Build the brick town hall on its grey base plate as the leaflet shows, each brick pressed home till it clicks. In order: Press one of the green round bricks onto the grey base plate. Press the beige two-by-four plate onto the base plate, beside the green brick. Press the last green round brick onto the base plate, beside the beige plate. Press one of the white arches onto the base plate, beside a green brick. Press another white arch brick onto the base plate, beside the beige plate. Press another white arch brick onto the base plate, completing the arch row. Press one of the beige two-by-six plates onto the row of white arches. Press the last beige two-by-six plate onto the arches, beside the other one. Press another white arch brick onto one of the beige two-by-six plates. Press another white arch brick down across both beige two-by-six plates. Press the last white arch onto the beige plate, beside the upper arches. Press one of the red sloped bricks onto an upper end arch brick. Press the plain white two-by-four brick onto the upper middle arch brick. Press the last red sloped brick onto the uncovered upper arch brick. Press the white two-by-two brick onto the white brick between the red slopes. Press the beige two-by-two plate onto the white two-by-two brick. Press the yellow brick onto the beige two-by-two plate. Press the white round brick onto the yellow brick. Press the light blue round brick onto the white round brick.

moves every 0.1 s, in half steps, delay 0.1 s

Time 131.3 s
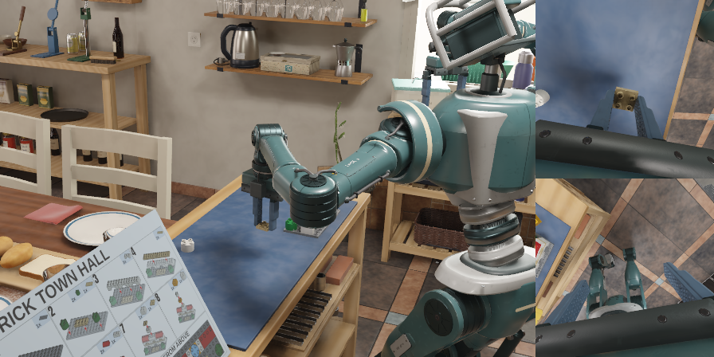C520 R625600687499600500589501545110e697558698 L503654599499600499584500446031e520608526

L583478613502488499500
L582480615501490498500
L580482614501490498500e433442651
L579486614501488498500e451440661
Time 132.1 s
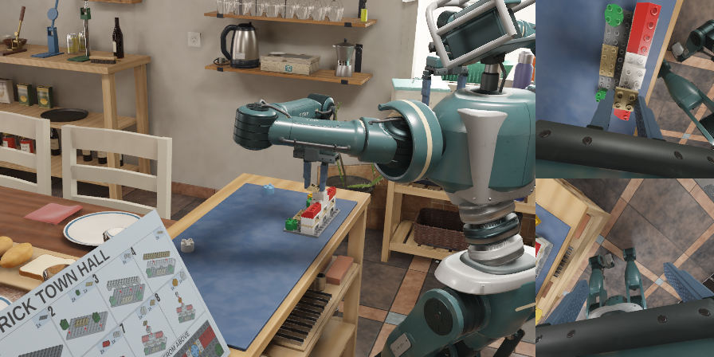C520 R625600687499600500589501545110e697558698 L535647644499600499591501459031e495588580

hold
hold
L500500500502500501500
hold
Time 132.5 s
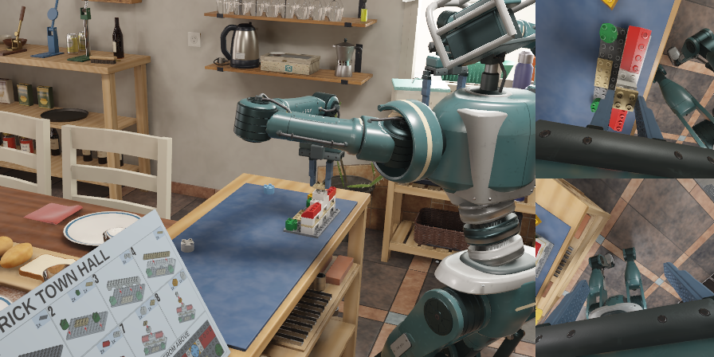C520 R625600687499600500589501545110e697558698 L538647648500600500592500461031e495587586

hold
L499506502
L498510501
L498512499
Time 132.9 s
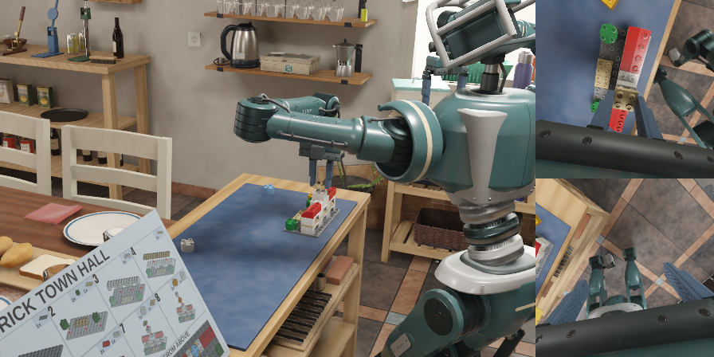C520 R625600687499600500589501545110e697558698 L538648648500600500592500461031e495587586

L501510498
L501506498
L499502498
L501502498
